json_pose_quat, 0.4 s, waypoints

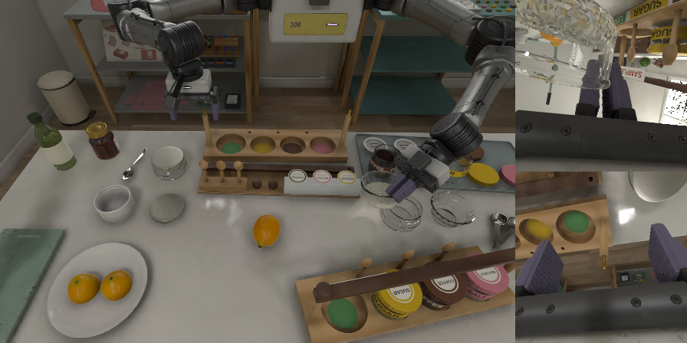R 518 -344 194, 0 0 -100, 0 -100 0, 94. L 719 118 125, 46 -68 -57, 85 52 7, 8. Base. Camera 1133 -179 646, -68 -1 -74, -1 100 -1
{"right": {"position": [0.518, -0.344, 0.194], "rotation": [0.000, -1.000, 0.000, -0.001], "gripper": 0.094}, "left": {"position": [0.719, 0.118, 0.125], "rotation": [0.418, 0.450, 0.764, -0.198], "gripper": 0.008}, "base": [0.000, 0.000, 0.000]}

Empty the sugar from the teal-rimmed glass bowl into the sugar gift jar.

{"right": {"rotation": [0.000, -1.000, 0.000, 0.000]}, "left": {"position": [0.691, 0.192, 0.142], "rotation": [0.442, 0.544, 0.693, -0.171], "gripper": 0.000}}
